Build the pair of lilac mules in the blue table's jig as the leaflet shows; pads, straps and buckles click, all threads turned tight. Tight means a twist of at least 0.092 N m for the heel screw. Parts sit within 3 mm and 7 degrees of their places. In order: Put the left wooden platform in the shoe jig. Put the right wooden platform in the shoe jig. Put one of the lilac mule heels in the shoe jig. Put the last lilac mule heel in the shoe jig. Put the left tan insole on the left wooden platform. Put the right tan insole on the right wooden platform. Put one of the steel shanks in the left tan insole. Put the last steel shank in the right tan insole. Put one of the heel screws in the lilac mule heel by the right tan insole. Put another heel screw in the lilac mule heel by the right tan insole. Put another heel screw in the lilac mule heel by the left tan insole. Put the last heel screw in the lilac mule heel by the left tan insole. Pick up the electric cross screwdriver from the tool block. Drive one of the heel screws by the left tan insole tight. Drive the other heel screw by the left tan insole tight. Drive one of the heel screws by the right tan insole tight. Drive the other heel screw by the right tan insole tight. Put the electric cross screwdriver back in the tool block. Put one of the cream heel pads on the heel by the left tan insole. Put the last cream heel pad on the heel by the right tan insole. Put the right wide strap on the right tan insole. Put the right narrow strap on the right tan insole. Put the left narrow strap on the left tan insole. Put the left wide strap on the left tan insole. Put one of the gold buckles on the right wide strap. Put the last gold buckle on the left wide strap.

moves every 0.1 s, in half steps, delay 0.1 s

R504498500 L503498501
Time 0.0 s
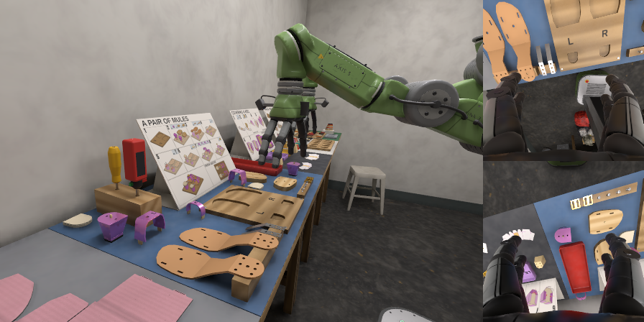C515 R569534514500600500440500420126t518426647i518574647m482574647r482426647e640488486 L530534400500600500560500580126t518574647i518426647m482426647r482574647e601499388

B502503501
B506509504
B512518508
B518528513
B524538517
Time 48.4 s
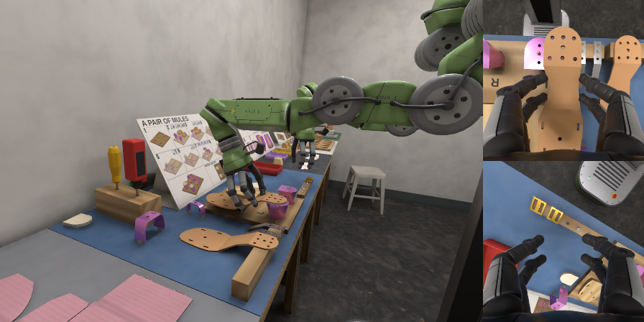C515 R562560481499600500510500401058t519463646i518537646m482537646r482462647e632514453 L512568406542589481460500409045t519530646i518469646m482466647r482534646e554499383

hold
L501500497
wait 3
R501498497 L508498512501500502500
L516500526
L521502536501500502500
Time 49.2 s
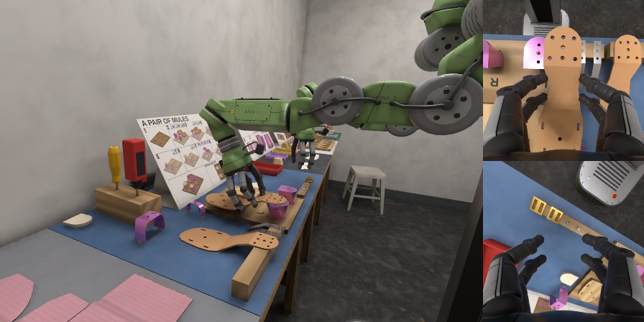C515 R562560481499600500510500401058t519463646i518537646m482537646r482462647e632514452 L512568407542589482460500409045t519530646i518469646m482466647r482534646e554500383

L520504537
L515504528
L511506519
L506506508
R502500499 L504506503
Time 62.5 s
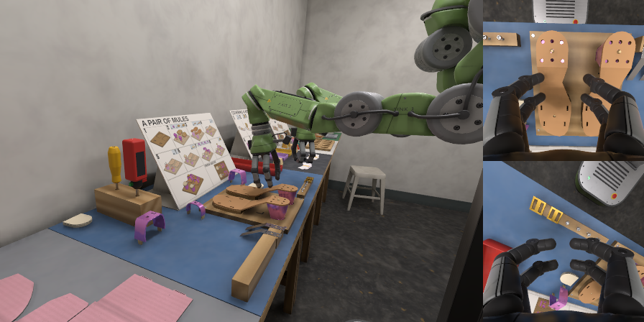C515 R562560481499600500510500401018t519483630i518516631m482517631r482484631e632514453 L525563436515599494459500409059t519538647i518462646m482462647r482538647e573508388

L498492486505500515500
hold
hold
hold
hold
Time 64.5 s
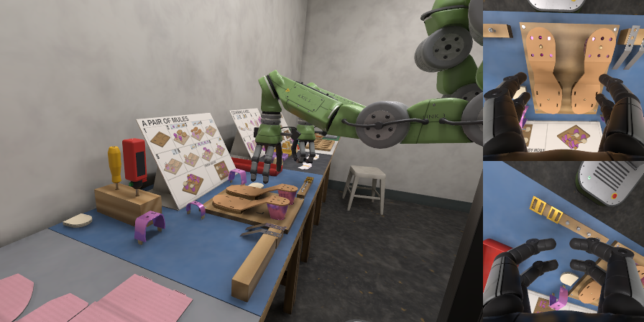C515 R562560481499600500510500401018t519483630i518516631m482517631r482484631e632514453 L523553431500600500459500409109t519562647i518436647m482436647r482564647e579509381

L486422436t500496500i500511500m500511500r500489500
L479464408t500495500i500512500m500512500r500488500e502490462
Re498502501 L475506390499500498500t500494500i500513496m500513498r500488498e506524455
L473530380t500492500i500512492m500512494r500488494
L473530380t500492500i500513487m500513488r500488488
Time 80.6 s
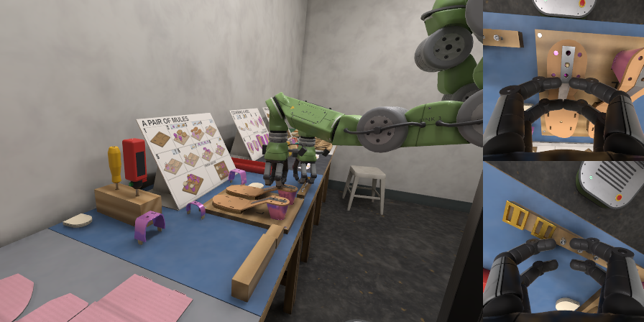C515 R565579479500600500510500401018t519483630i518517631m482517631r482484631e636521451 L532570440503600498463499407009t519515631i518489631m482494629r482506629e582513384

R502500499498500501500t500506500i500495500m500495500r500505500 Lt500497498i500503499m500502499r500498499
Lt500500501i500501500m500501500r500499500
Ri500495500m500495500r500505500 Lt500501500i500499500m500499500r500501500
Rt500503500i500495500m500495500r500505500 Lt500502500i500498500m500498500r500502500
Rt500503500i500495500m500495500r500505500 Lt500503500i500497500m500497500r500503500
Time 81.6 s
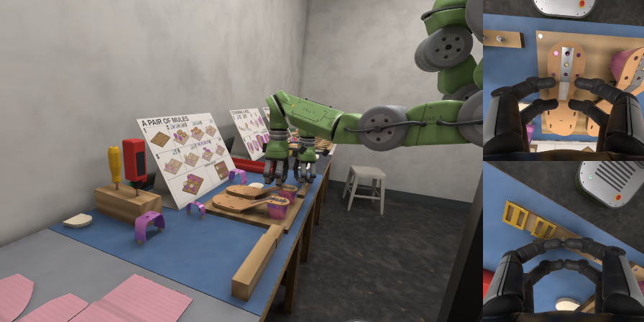C515 R565579479500600500510500401003t519490631i518509631m482507631r482493631e636521451 L532567439503600498463499407026t519523631i518481631m482484630r482516630e582513384

R500492500t500503499i500495498m500497499r500504499 L472476429503502501500t500497500r500502500
R501482497r500503499 L460476404r500501500
R501474497 L451480386500504500500
R500470496 L447482377499504503500
R497464488500496500500 L446484375499504503500
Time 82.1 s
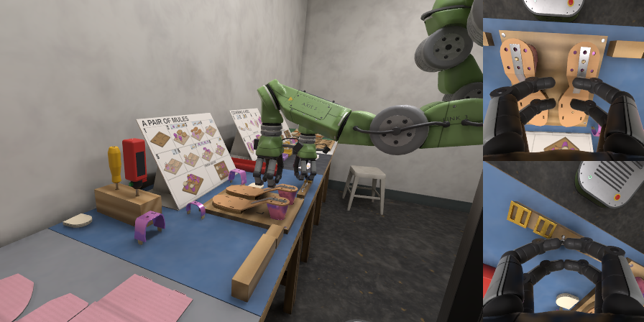C515 R564576479500600500510500401003t519490631i518509631m482507630r482494630e636520451 L523562418502600500461501408023t519519631i518481631m482481631r482519630e583512375

R491458476500490500500 L446486375499504503500
R477456447500470500500 L446486375498506501500
R465456419500450500500 L446488375498506501500
R456464397500436500500 L449486380499504503500
R453472390500430500500 L453488390
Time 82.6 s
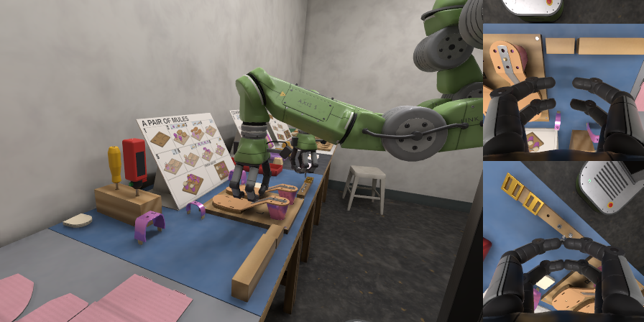C515 R559565466500600500535500406003t519490631i518508631m482507630r482494630e634516450 L509558386501600500457501410023t519519631i518481631m482481631r482519630e581512365

R455480389500432500500 L463490411499502503500
R456484397498436501500 L472494436
R462490409498442501500 L487494467498502501500
R468494422498450501500
R476498438498462501500
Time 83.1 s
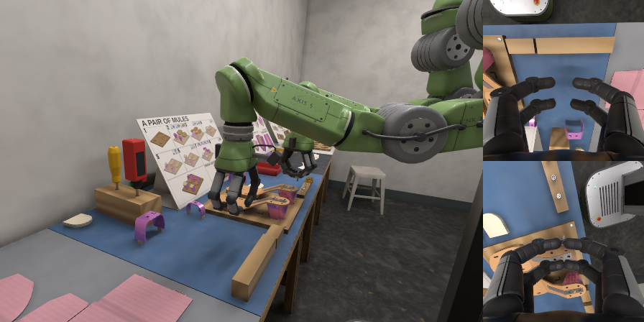C515 R547561439500600501580500440003t519490631i518508631m482507630r482494630e624512445 L501557369501600501455501410023t519519631i518481631m482481631r482519630e576512360

R480500452498470501500
R487504468498482501500
R494508483498492501500
R499504494
hold
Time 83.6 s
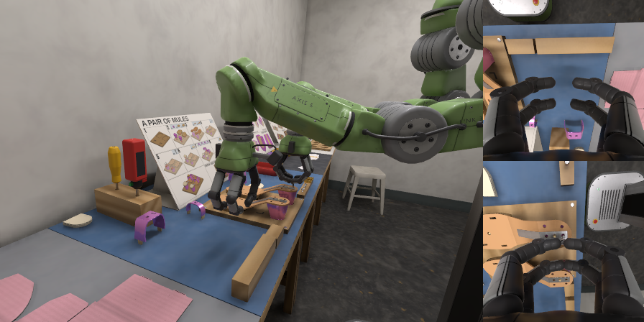C515 R543563430501600500590500456003t519490631i518508631m482507630r482494630e618511442 L501557369500600500456500410023t519519631i518481631m482481631r482519630e576512360

hold
R503500501
hold
hold
hold
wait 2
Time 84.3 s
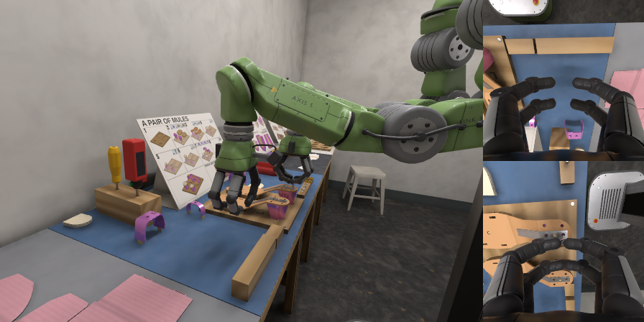C515 R543563430500600500590500456003t519490631i518508631m482507630r482494630e618511442 L501557369500600500456500410023t519519631i518481631m482481631r482519630e576512360

R504498503
L504498503
hold
R503500501
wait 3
R503498501
hold
R503498501
hold
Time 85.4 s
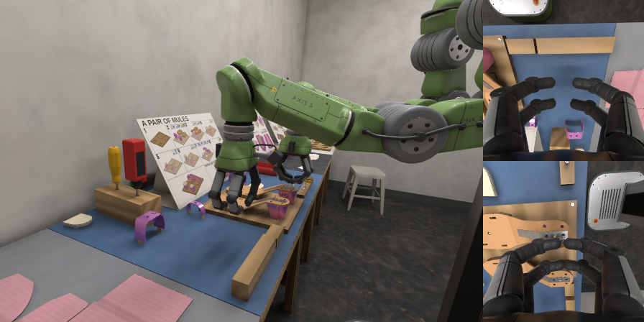C515 R543562430500600500590500456003t519490631i518508631m482507630r482494630e619511442 L501557369500600500456500410023t519519631i518481631m482481631r482519630e576512360

hold
R504498500504500505500t500504497i500496498
R504500498509500509500
R504502498509500509500
R504504500
R503506501
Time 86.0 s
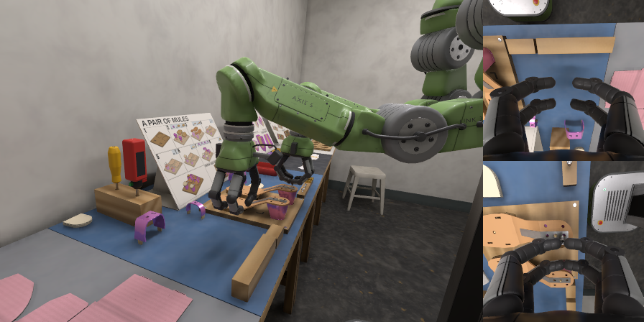C515 R543563430495600504590506456003t519490631i518509632m482507630r482494630e621512441 L501557369500600500456500410023t519519631i518481631m482481631r482519630e576512360

R503508501501500502500
R501508502
R503508501
R503510501
R503512501
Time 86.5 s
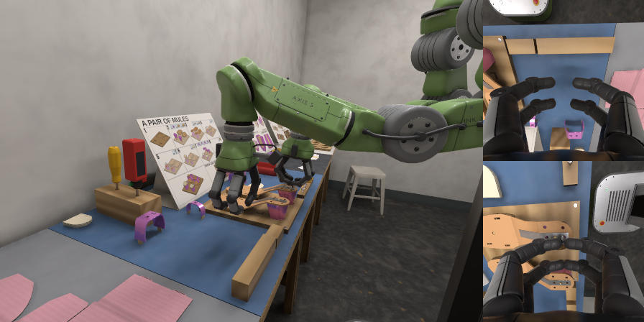C515 R543564430494600505590507456003t519490630i518510631m482507630r482494630e622513441 L501557369500600500456500410023t519519631i518481631m482481631r482519630e576512360

R503514501 L500500500
R501516502t500502500
R501514502
hold
hold
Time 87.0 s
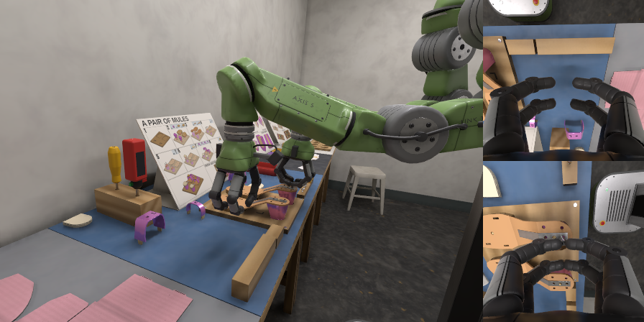C515 R543565430494600505590508456004t519491629i518511630m482507630r482494630e622514441 L502557369500600500456500410023t519519631i518481631m482481631r482519630e576512360

R499506503
R499500503
R497498504
R498498505
R499498503
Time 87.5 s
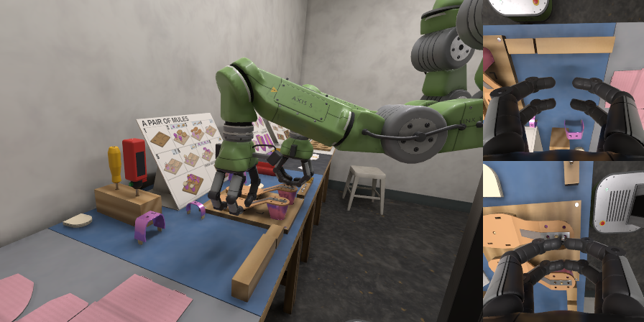C515 R542564430494600505590507456003t519490631i518509631m482507630r482494630e621513441 L501557369500600500456500410023t519519631i518481631m482481631r482519630e576512360

R503494501
R506490499499500498500
R510488498 L503498501
hold
hold
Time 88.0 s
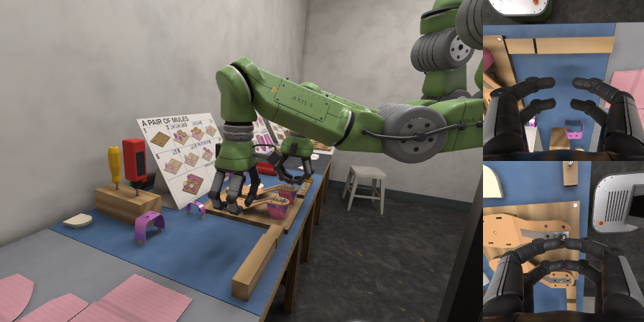C515 R543562430495600505590506456003t519490631i518509631m482507630r482494630e621512441 L501557369500600500456500410023t519519631i518481631m482481631r482519630e576512360

hold
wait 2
R503502501511498490500
R503504501522498481500
R501504497528498476500
R501506497527500478500
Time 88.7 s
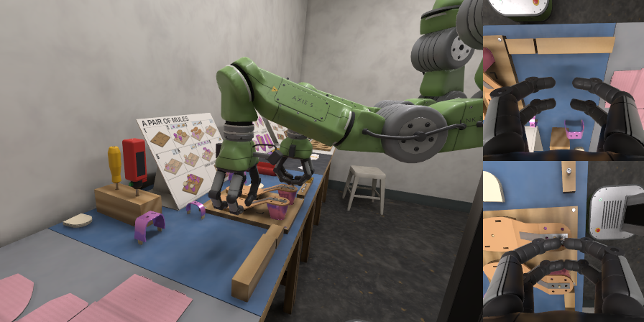C515 R543563430504599515590503457003t519490631i518509631m482507630r482494630e617510439 L501557369500600500456500410023t519519631i518481631m482481631r482519630e576512360

R501502497517500485500
hold
hold
hold
hold
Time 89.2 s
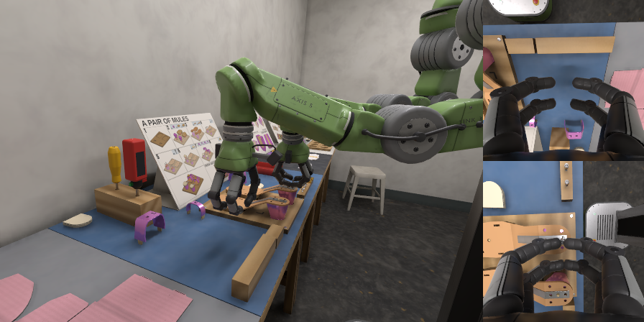C515 R544564430513596525591499458003t519490631i518509631m482507630r482494630e610505436 L501557369500600500456500410023t519519631i518481631m482481631r482519630e576512360

hold
hold
hold
R503502501501500502500
R500504500
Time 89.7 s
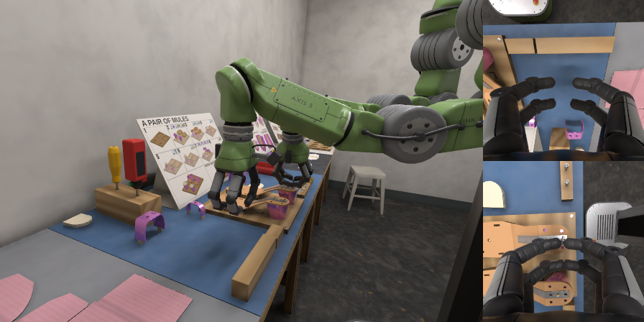C515 R543564430513596525591499458003t519490631i518509631m482507630r482494630e610505436 L501557369500600500456500410023t519519631i518481631m482481631r482519630e576512360

R502508499
R503508501
R503510501
R501508502
R503508501
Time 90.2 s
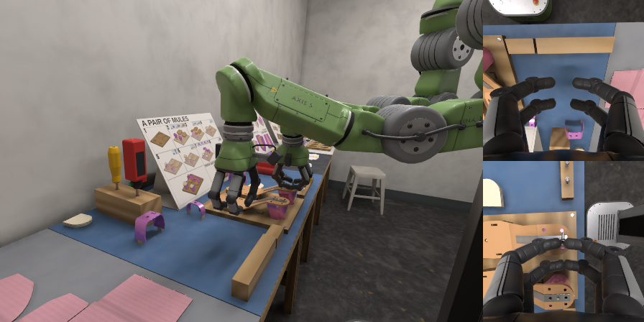C515 R543566430512596525591500458003t519490631i518509631m482507630r482494630e610507435 L501557369500600500456500410023t519519631i518481631m482481631r482519630e576512360

R503506501
R503506501
R503506501
hold
hold
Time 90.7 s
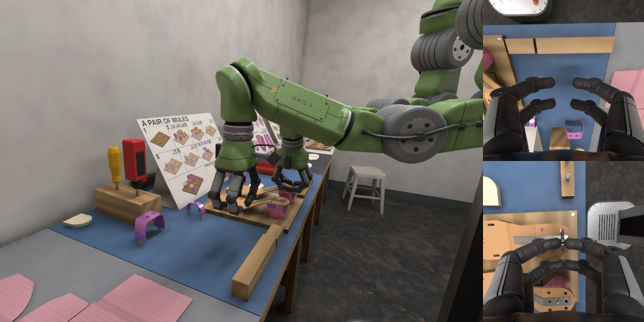C515 R543568430512596525591500458003t519490631i518509631m482507630r482494630e610508435 L501557369500600500456500410023t519519631i518481631m482481631r482519630e576512360

hold
R501498502
R500498504
R500498504
R500496504
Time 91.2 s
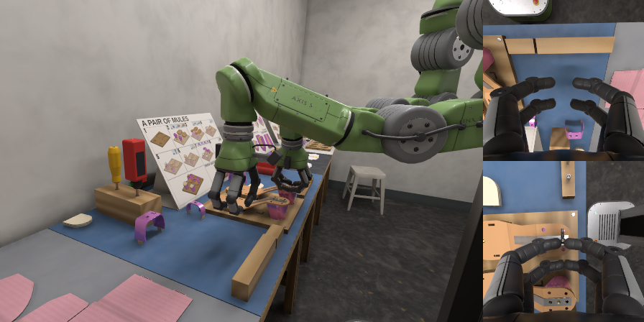C515 R543568430512596525591500458003t519490631i518509631m482507630r482494630e610508435 L501557369500600500456500410023t519519631i518481631m482481631r482519630e576512360

R500494504t499504497i501496498
R502490504
R503486501
R503482501
R505484497
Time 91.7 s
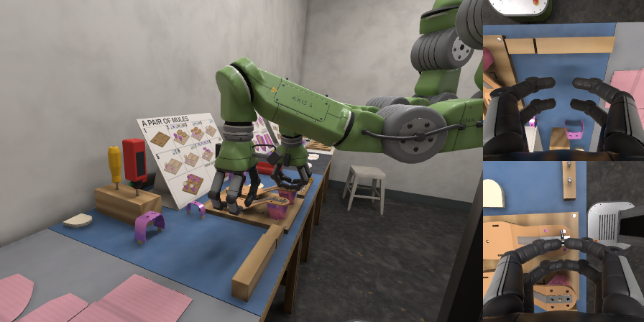C515 R543566431512596525591500458003t518490630i518509632m482507630r482494630e610507436 L501557369500600500456500410023t519519631i518481631m482481631r482519630e576512360

R506488495502500499500
hold
R504496500t501503499i500494497
R503498501
hold
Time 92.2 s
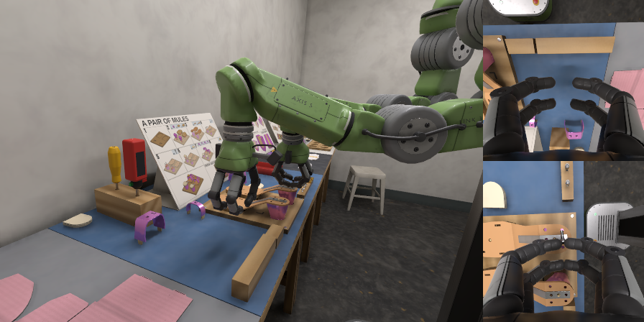C515 R543564430512596526591500458003t518490631i518509632m482507630r482494630e610506435 L501557369500600500456500410023t519519631i518481631m482481631r482519630e576512360

hold
hold
R504496505493500490500
R506492508486500480500
R505494511485502476500
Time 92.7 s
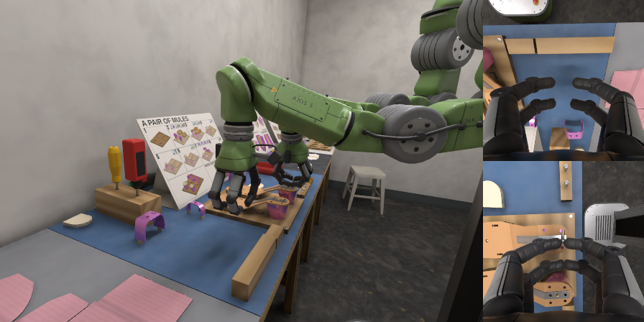C515 R544563430517596523591494458003t519490631i518509632m482507630r482494630e609505435 L501557369500600500456500410023t519519631i518481631m482481631r482519630e576512360

R504498509486502475500
R504498505491500485500
R504498503
R504500500500500500500
hold
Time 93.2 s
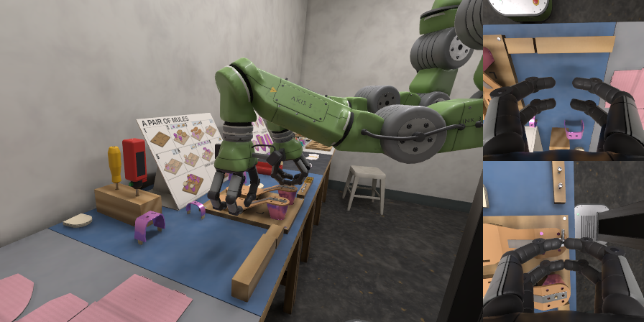C515 R544563431530594515588478458003t519490631i518509632m482507630r482494630e602500437 L501557369500600500455500410023t519519631i518481631m482481631r482519630e576512360

R503498501
hold
hold
hold
R500498500496502529500
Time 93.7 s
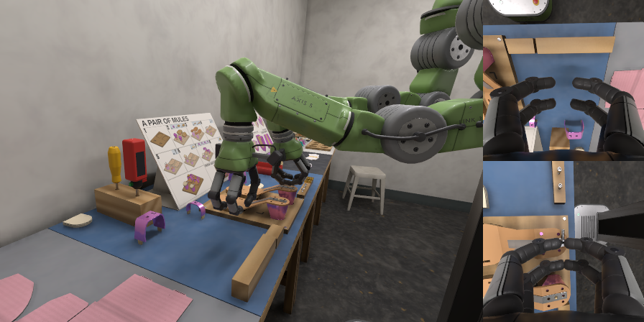C515 R544563431530594515588479458003t519490631i518509632m482507630r482494630e601500437 L501557369500600500456500410023t519519631i518481631m482481631r482519630e576512360

R499496498491504557500
R504494498490506564500
R504496498492504550500 L505496502501500502500
R500502500495504531500 L503498501
R498508501498502514500
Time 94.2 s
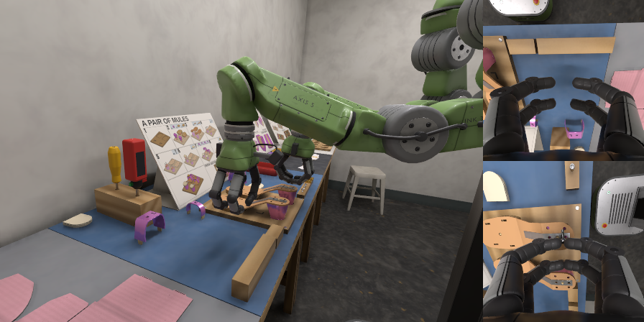C515 R543563431490599509589513456003t519490631i518509632m482507630r482494630e621513441 L502556369500600501455501410023t519519631i518481631m482481631r482519630e576512360

R498510501
R500510500
R504508498
R504506500
R504506500
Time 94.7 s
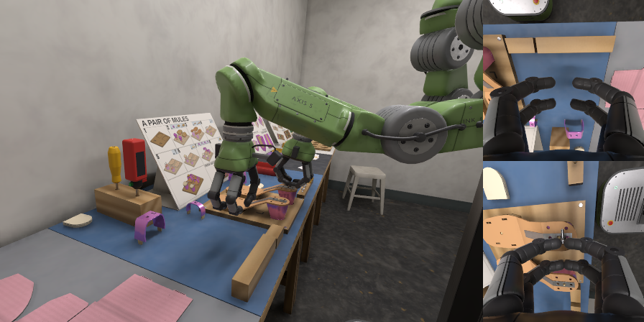C515 R542565430487599509588516455003t519490631i518509632m482507630r482494630e625516441 L501557369500600501455501410023t519519631i518481631m482481631r482519630e576512360

R503508501
R501506502
hold
hold
hold
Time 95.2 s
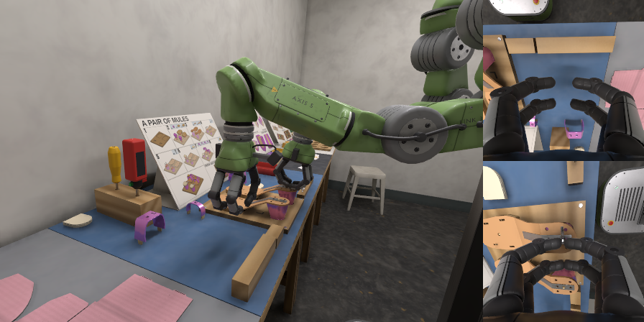C515 R542567431487599509588515455003t519490631i518509632m482507630r482494630e625517441 L501557369500600501455501410023t519519631i518481631m482481631r482519630e576512360

R504484503495498503500
R505470506488498503500
R516470519479498503500
R526480532473496504500
R532490540469494505500
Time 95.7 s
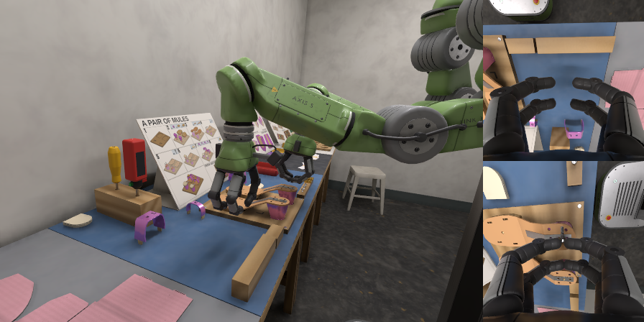C515 R544562433485599498588512455003t519490631i518509632m482507630r482494630e627516443 L501557369500600501455501410023t519519631i518481631m482481631r482519630e576512360

R533498542469494505500
R532508540469494505500
R531516538469494505500
R525528530469496505500
R519536522469496505500
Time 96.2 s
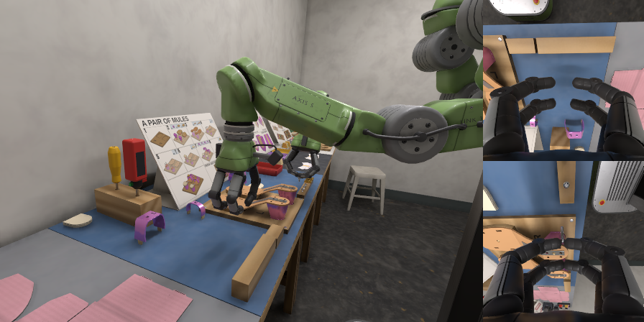C515 R551563442481593470590505457003t519490631i518509632m482507630r482494630e637520448 L501557369500600501455501410023t519519631i518481631m482481631r482519630e576512360

R510538513476496505500
R505532506482498504500
R502526504486498504500
R503522501490498502500t499502498i501494496
R503520501494498501500
